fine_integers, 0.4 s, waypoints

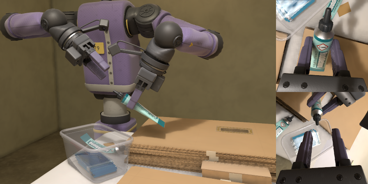R 366 139 226, -1 73 -68, 59 56 59, 30. L 355 215 150, 0 -49 -87, -97 -20 11, 28. Camera 957 448 284, -93 -34 -17, -34 94 -2
36617,13915,22556,-8214,-25398,-10954,3000,35550,21501,14994,21180,-16876,4452,2773

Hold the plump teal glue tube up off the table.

36919,15672,21303,-14347,-20018,-9352,3000,36968,22554,15892,18911,-18814,5729,2537
